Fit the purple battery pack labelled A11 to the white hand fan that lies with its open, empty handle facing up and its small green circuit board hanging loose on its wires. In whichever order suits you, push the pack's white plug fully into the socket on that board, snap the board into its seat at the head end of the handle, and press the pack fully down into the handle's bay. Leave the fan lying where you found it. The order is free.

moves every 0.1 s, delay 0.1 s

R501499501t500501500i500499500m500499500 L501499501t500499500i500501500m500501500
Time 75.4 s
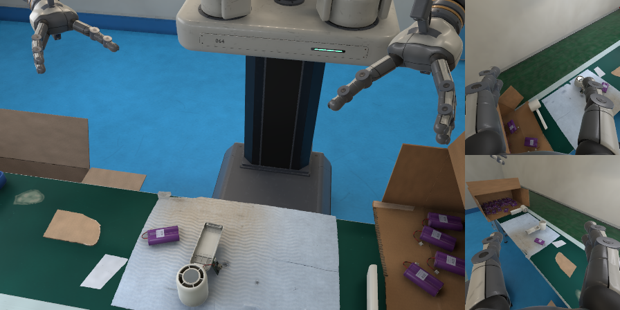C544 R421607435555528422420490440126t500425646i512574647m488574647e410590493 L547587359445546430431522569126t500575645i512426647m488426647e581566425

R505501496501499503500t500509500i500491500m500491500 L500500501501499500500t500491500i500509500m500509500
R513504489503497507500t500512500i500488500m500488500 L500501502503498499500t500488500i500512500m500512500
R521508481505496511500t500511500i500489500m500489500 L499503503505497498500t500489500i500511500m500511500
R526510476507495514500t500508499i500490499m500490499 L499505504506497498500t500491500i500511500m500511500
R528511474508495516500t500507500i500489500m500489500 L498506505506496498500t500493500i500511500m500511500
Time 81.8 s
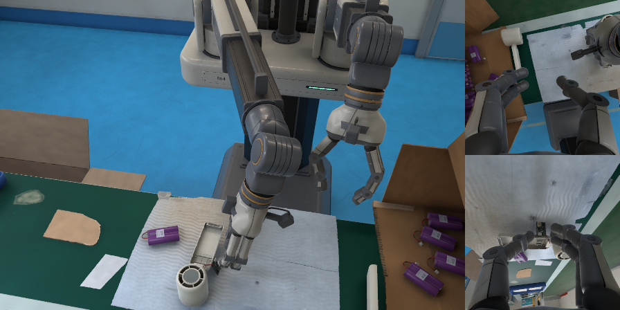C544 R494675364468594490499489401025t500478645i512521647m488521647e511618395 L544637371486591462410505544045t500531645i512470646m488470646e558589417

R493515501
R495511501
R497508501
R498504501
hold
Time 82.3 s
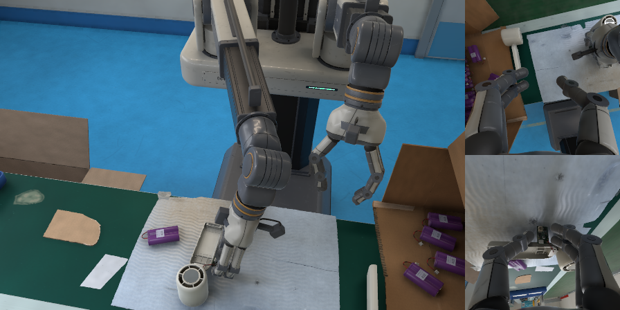C544 R491683364468594490499489401025t500478645i512521647m488521647e508624395 L544637371486591462410505544045t500531645i512470646m488470646e558589417

hold
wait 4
R499502500
R498506500
R498506500
R498504500
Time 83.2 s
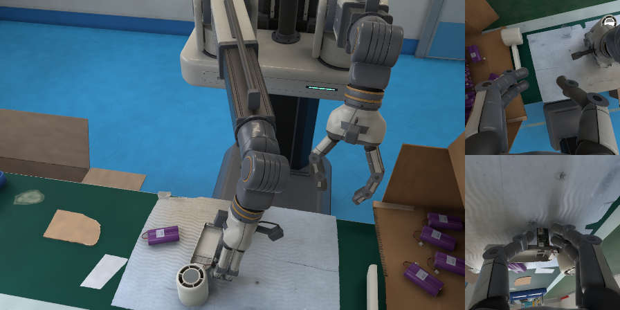C544 R491684364468594490499489401025t500478645i512521647m488521647e508625395 L544637371486591462410505544045t500531645i512470646m488470646e558589417

hold
hold
hold
Rt500504501i500495500m500495500
hold
Ri500495500m500495500
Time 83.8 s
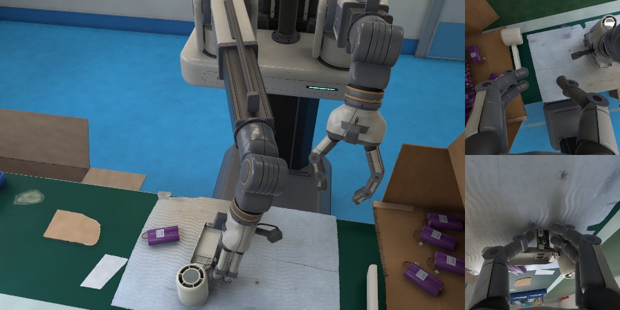C544 R490686364468594491499490401023t500479645i512519647m488519647e508626395 L544637371486591462410505544045t500531645i512470646m488470646e558589417

R499501500500500500500t500505500i500495500m500495500
Rt500506500i500495500m500495500
Rt500501500i500495500m500499500
Ri500495500m500500499
Ri500495500m500500499
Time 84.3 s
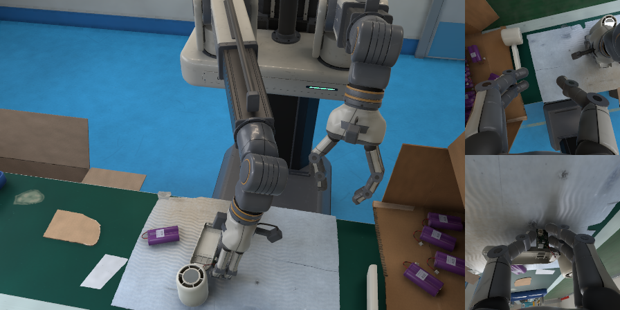C544 R490685364468594491499490400015t500482646i512512647m488516647e508626395 L544637371486591462410505544045t500531645i512470646m488470646e558589417

Rt500501499i500495500
Ri500495500
Rt500503499i500499499m500498499
Rt500505499i500499499m500497499
hold
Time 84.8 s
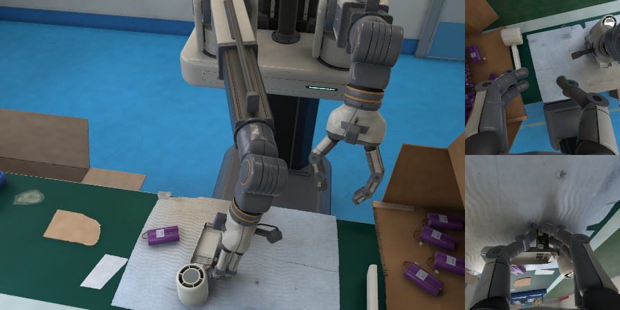C544 R490686364468594491499490401013t500482645i512507646m488516647e508626395 L544637371486591462410505544045t500531645i512470646m488470646e558589417

Rm500497499
Rt500503499m500496499
hold
hold
R501496500499499496500
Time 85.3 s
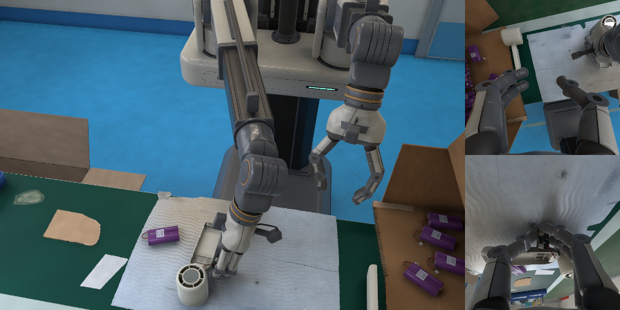C544 R490686364468594491499490401011t500484645i512507646m488516647e507626395 L544637371486591462410505544045t500531645i512470646m488470646e558589417

R501491500497497491500
R500488501494498487500
R499489502492499486500
R498491502490500485500
R498491502489500485500
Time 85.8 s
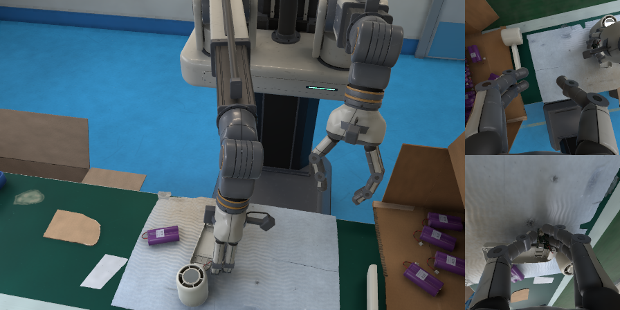C544 R491682364486597481499481402011t500484645i512507646m488516647e500622399 L544637371486591462410505544045t500531645i512470646m488470646e558589417

R497491502489501485500
R497492502490501484500
R496493502491501484500
R495494502492501484500i500499500m500499500
R495494502492501483500t500501500
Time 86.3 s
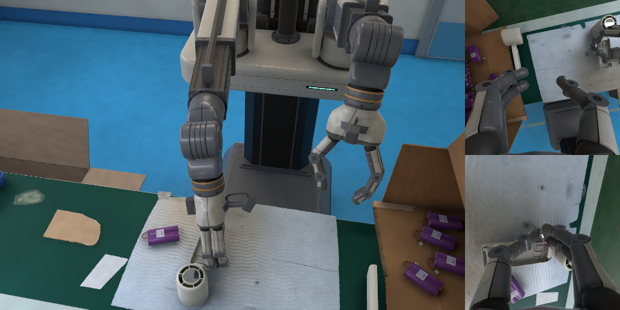C544 R490679364510593465490466407007t500486645i512507646m488513646e486621411 L544637371486591462410505544045t500531645i512470646m488470646e558589417

R496495502494501486500t500503501i500497501m500497501
R498497502497501493500i500497501
R500499501499500498500t500503501i500496501m500496501
Rt500505500i500495500m500495500
Rt500500499i500499500m500494500
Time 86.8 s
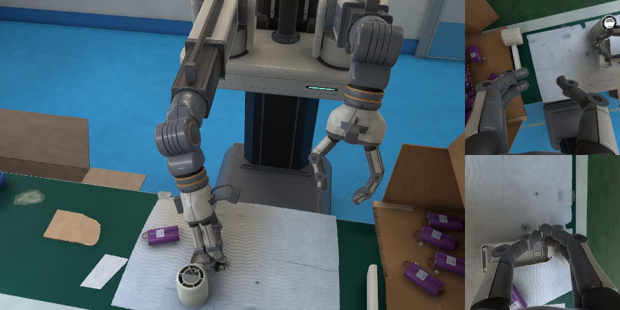C544 R489677364526586457482460410002t500488646i512504647m488511647e477623415 L544637371486591462410505544045t500531645i512470646m488470646e558589417

Rt500500499i500499499m500493499
Rm500493499
Rm500493499
Rt500502499i500497499m500498499
Rt500504498i500496498m500498498
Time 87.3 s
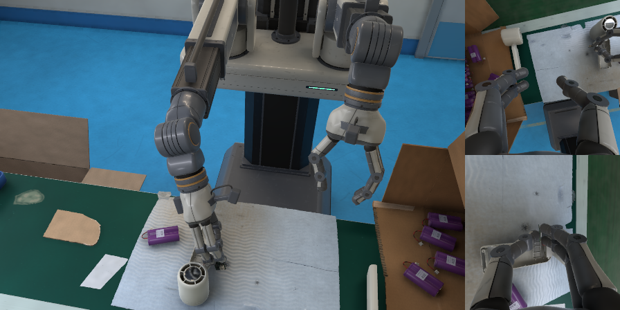C544 R489677364526586457482460410000t500487646i512504647m488504647e477623415 L543637371486591462410505544045t500531645i512470646m488470646e558589417

Ri500495498m500498498
Rt500504499
hold
hold
hold
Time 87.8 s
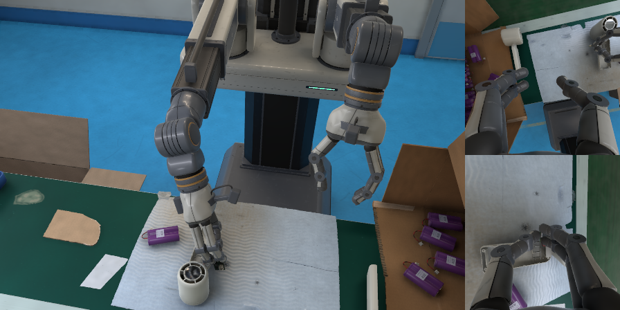C544 R489677364526586457482460410000t500488645i512503647m488504646e477623415 L544637371486591462410505544045t500531645i512470646m488470646e558589417

R499497500497496499500
R498497500494491498500
R498497500492488497500
R498496500492487496500
R497496500492487496500
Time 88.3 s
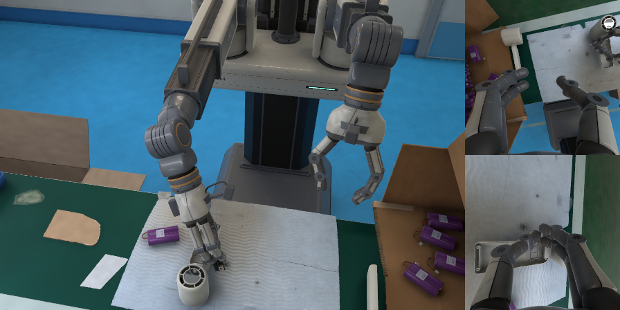C544 R488677364533582454491454412000t500488645i512503647m488504646e473625417 L544637371486591462410505544045t500531645i512470646m488470646e558589417

R497496499492487497500
R497497500492487497500
R497497500492486498500
R496497501492486498500
R496497501493486498500
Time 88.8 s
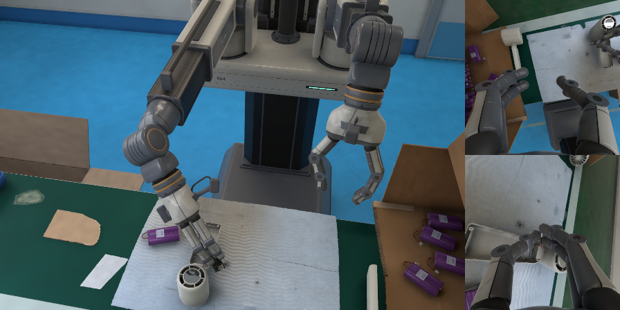C544 R487675363550572453511441420000t500488645i512503647m488504646e464628416 L544637371486591462410505544045t500531645i512470646m488470646e558589417

R497497501493485499500
R497498501493485499500
R496498501493486499500
R496498501492486499500
R496498501492486499500
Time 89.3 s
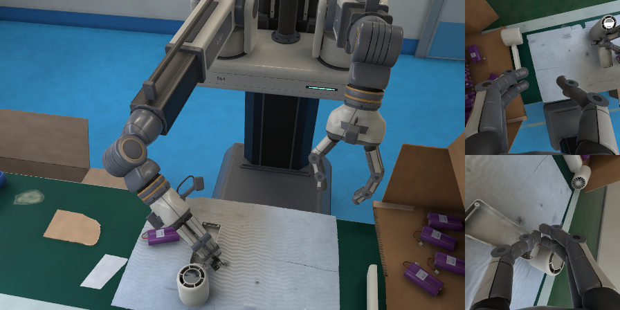C544 R485674363564565459529431434000t500488645i512503647m488504646e456631413 L543637371486591462410505544045t500531645i512470646m488470646e558589417

R496499502492486499500
R495499502492486499500
R495498501492486499500
R496499501492487499500
R496499501492487498500
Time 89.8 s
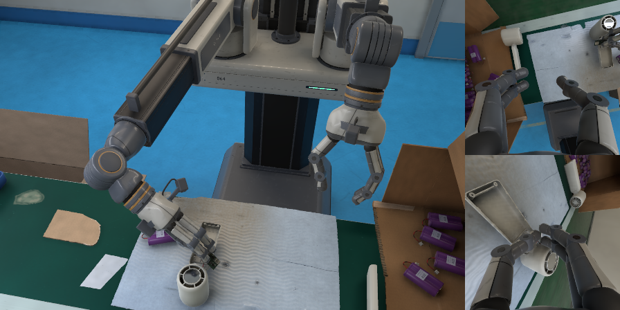C544 R483674364574558467542421454000t500488645i512503647m488504646e448635408 L543637371486591462410505544045t500531645i512470646m488470646e558589417

R496500501491487498500
R496500501491488497500
R496500502492489498500
R497499501493490498500
R498499501495493499500
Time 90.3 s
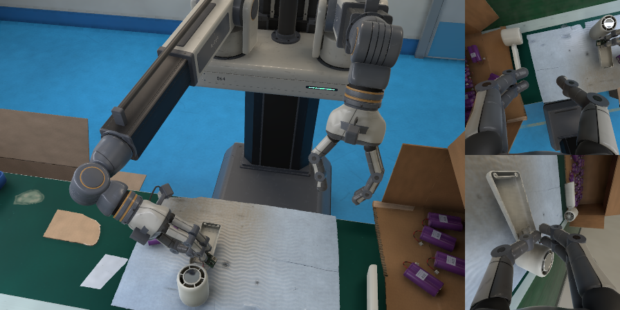C544 R481674365583551476546414477000t500488645i512503647m488504646e441639403 L543637371486591462410505544045t500531645i512470646m488470646e558589417

R499499501496495499500
hold
hold
hold
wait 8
R498499501499499498500
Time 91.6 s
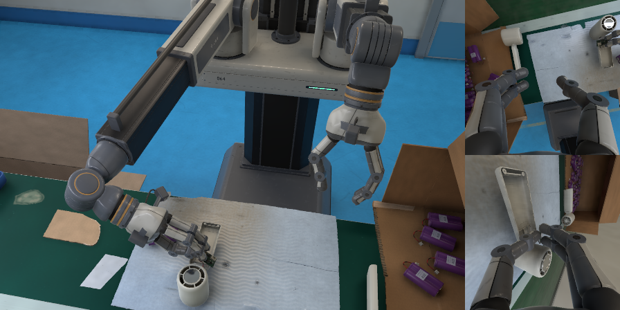C544 R481675365585549479546413484000t500488645i512503647m488504646e439640401 L543637371486591462410505544045t500531645i512470646m488470646e558589417

R496499501497497496500
R494499502497496496500
R494499502498496496500
R494500502499496498500
R495500502500496501500
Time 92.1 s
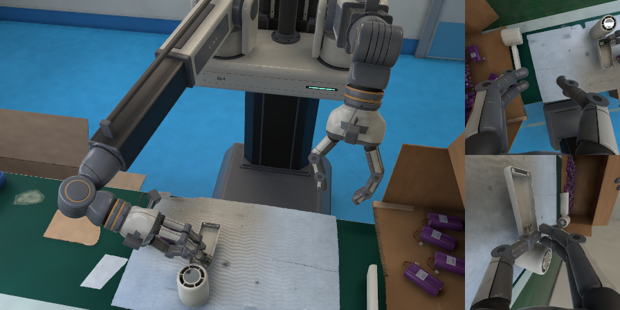C544 R479675365588543482541410489000t500488645i512503647m488504646e436643399 L543637371486591462410505544045t500531645i512470646m488470646e558589417

R498498502501497504500
R500497502501498506500
R502498502501499507500
R502498501502499507500
R502498501502499506500
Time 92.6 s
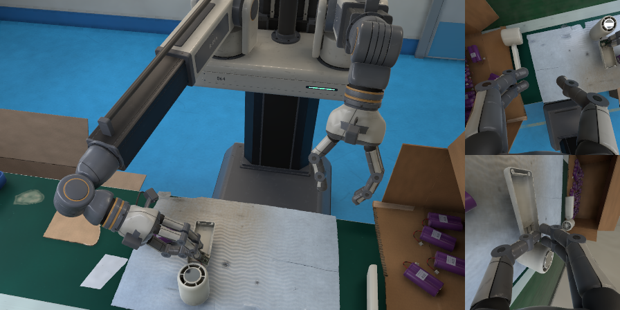C544 R478675366585551486550414489000t500488645i512503647m488504646e436640397 L543637371486591462410505544045t500531645i512470646m488470646e558589417

R502497500501499506500
R502498500501499506500
R503498500502499506500
R503498501502499505500
R502498501501500504500
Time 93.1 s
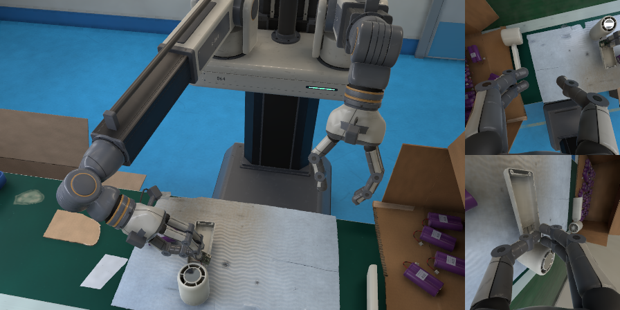C544 R479675366580560490559420487000t500488645i512503647m488504646e440635395 L543637371486591462410505544045t500531645i512470646m488470646e558589417

R500498501500500503500
hold
hold
hold
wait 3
R500499502499500497500
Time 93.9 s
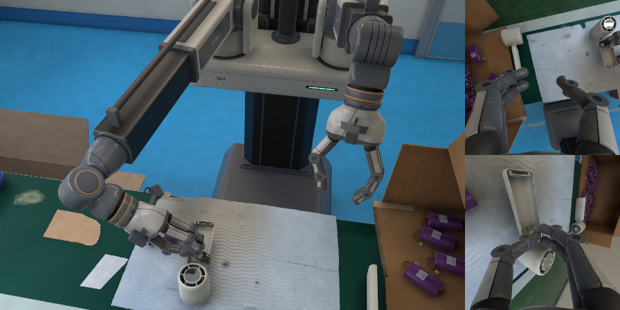C544 R479675366577562490561422487000t500488645i512503647m488504646e441633395 L543637371486591462410505544045t500531645i512470646m488470646e558589417

R500500502499499494500
R500500503499499493500
R500500503498499494500
R500500503498499495500
R500500502499499496500
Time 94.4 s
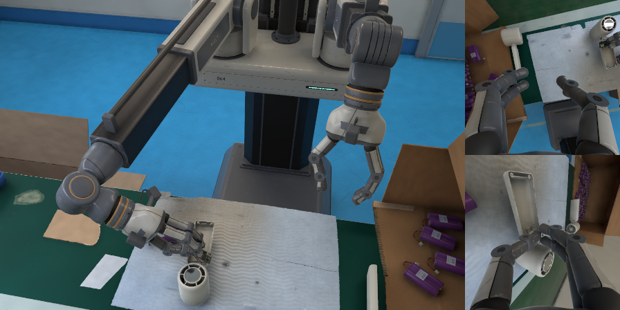C544 R479675366582556490555417489000t500488645i512503647m488504646e438637396 L543637371486591462410505544045t500531645i512470646m488470646e558589417

hold
hold
R501498501
hold
Rt500503499i500497499
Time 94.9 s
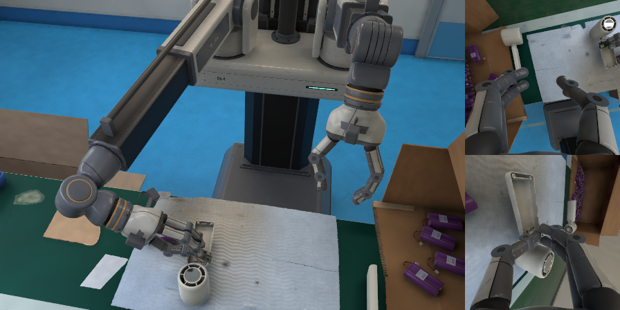C544 R479675367585552490551415491000t500488645i512503647m488504646e437639396 L543637371486591462410505544045t500531645i512470646m488470646e558589417

R500497500t500501499i500501499m500501499
Rt500498500i500507500m500507500
R500497501t500496500i500511500m500510500
R499497502i500511500m500510501
R497497502m500506501
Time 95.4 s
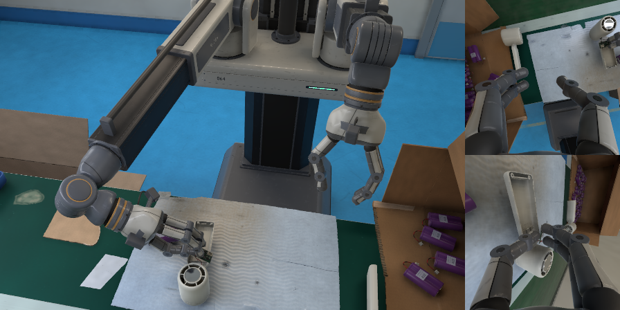C544 R479675367585552490552415491005t500487645i512508646m488509646e437639396 L543637371486591462410505544045t500531645i512470646m488470646e558589417

R495497501i500503500
R493496502
R490494503
R489493503
R489492503
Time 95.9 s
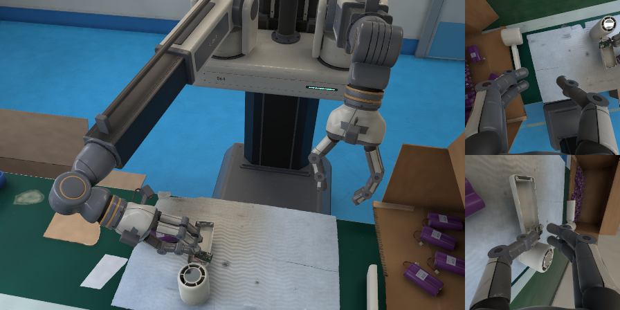C544 R476674367585552490552415491013t500484645i512515646m488515647e435638396 L543637371486591462410505544045t500531645i512470646m488470646e558589417

R490492503
R492493502
R496495501
R499497501
hold
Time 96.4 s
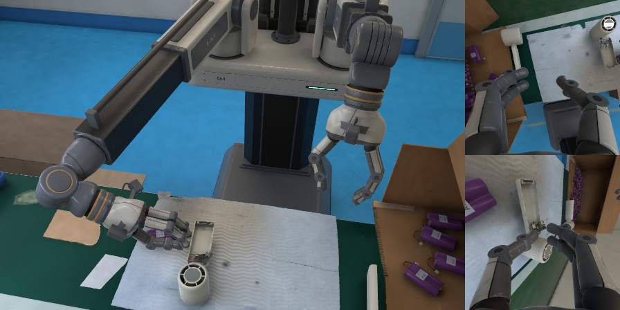C544 R471671368585552490552415491013t500484645i512515646m488515647e431635397 L543637371486591462410505544045t500531645i512470646m488470646e558589417

hold
hold
hold
hold
R503498501499501505500t500491500i500509500m500508500
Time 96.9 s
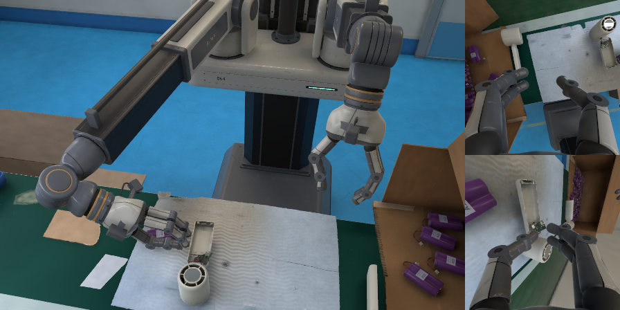C544 R471671368585552490551415491013t500484645i512515646m488515647e431635397 L543637371486591462410505544045t500531645i512470646m488470646e558589417

R505497501498501511500t500483500i500517500m500517500
R507497501498502516500t500480500i500520500m500520500
R508498501498503518500i500515500
R509497501497503519500
R509497501497502519500
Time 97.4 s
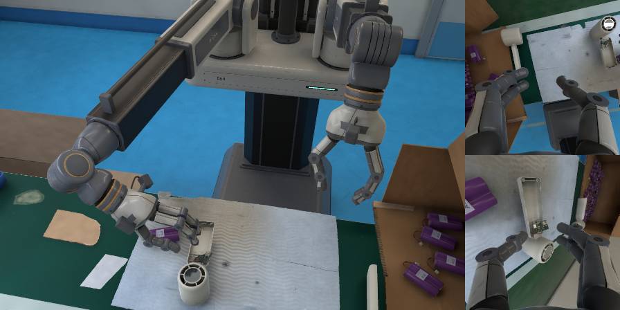C544 R473671368572568487567427491050t500466646i512533647m488533647e439627399 L543637371486591462410505544045t500531645i512470646m488470646e558589417

R509497501498502519500
R509499501498503519500
R509499501497503520500
R509501501497503520500
R509501501497503519500
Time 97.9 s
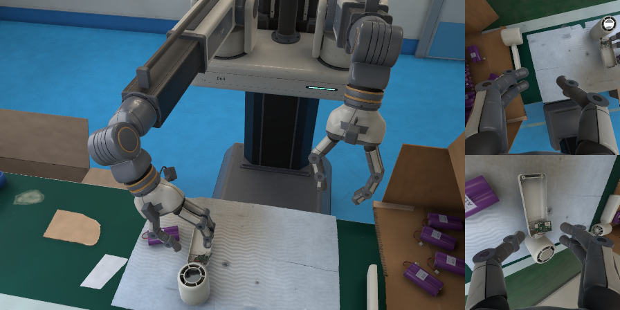C544 R477671368544588481588454490056t500463645i512536646m488536647e458617404 L543637371486591462410505544045t500531645i512470646m488470646e558589417

R509502501497502519500
R509502501498502518500
R509502501498502517500
R507502501498502515500
R506501501498502512500
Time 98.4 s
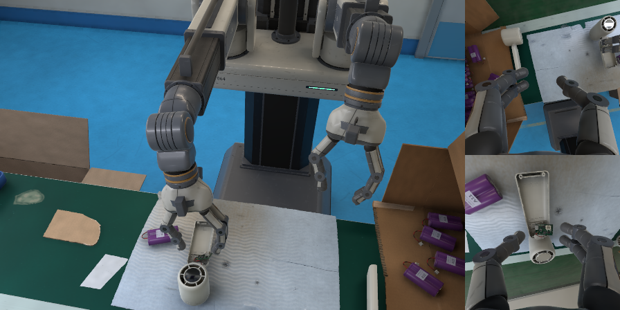C544 R481673368512596476598485487056t500463645i512536646m488536647e477615407 L544637371486591462410505544045t500531645i512470646m488470646e558589417

R504500501498501508500
R503500501499501505500
R501500501500500503500
R501499500500500501500
hold
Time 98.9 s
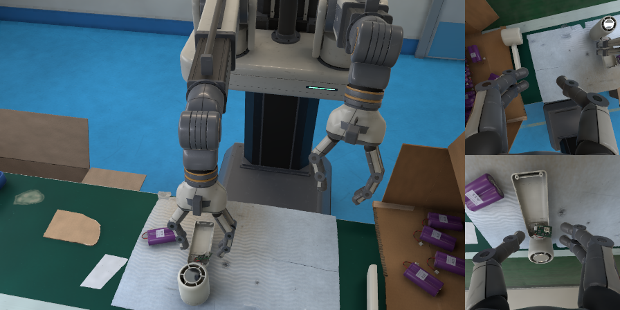C544 R482674368497597474599499486056t500463645i512536646m488536647e486615409 L544637371486591462410505544045t500531645i512470646m488470646e558589417

hold
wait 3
R499500502496500499500
R498502503492499498500
R498502503490499498500
R498502503489499498500
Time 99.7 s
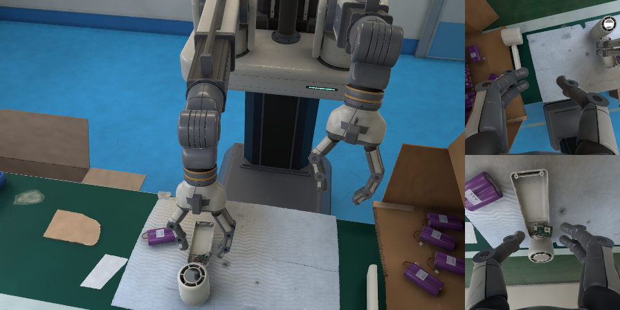C544 R482675368499595469599497486056t500463645i512536646m488536647e485617412 L544637371486591462410505544045t500531645i512470646m488470646e558589417

R498503502489498497500
R499504502491499497500
R499507502495499499500
R500508501498500500500
R500505501
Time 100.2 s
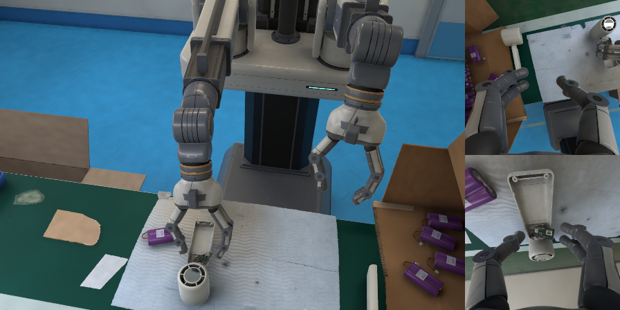C544 R481677368503589455599491489056t500463645i512536646m488536647e483622421 L544637371486591462410505544045t500531645i512470646m488470646e558589417

hold
hold
hold
Rt500508500i500492500m500491500
Rt500512500i500488500m500488500
Rt500512500i500488500m500488500
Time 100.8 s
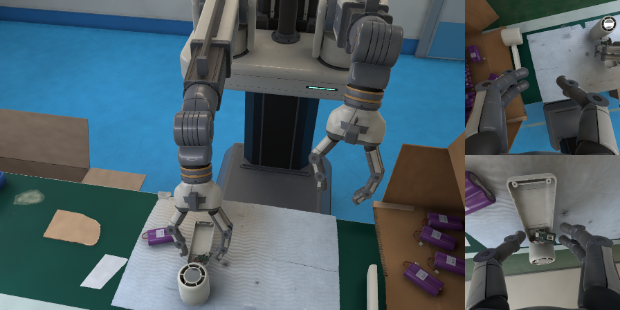C544 R481679368503589454599491489049t500466646i512533647m488532647e483623421 L544637371486591462410505544045t500531645i512470646m488470646e558589417

Rt500497500i500488500m500489500
Rt500502499i500499499m500500499
R500499500t500505498i500499499m500501499
R499499500i500502499
R499499501t500508499i500497500m500498500
